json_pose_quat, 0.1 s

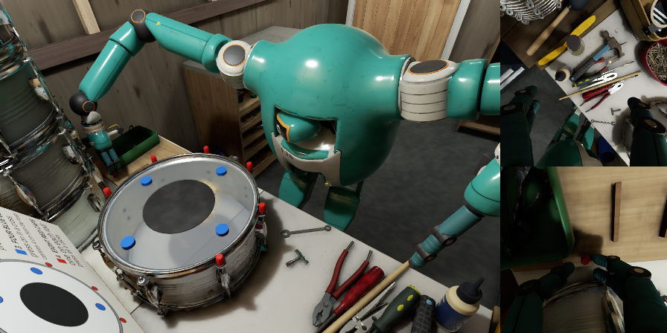R 372 -607 801, 6 -1 -100, 16 99 0, 26, tips 0 -22 146, 12 21 146, -12 21 146. L 374 346 1028, 1 1 -100, 68 -73 0, 126, tips 0 75 146, 12 -74 146, -12 -74 146. Base. Camera 709 233 1378, -62 -45 -64, -54 84 -7
{"right": {"position": [0.372, -0.607, 0.801], "rotation": [0.029, 0.078, 0.996, -0.001], "gripper": 0.026, "thumb": [0.000, -0.022, 0.146], "index": [0.012, 0.021, 0.146], "middle": [-0.012, 0.021, 0.146]}, "left": {"position": [0.374, 0.346, 1.028], "rotation": [0.004, -0.930, -0.367, -0.008], "gripper": 0.126, "thumb": [0.000, 0.075, 0.146], "index": [0.012, -0.074, 0.146], "middle": [-0.012, -0.074, 0.146]}, "base": [0.000, 0.000, 0.000]}

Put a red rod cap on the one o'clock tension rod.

{"right": {"position": [0.371, -0.607, 0.791], "rotation": [0.028, 0.077, 0.997, -0.001], "index": [0.012, 0.022, 0.146], "middle": [-0.012, 0.022, 0.147]}}
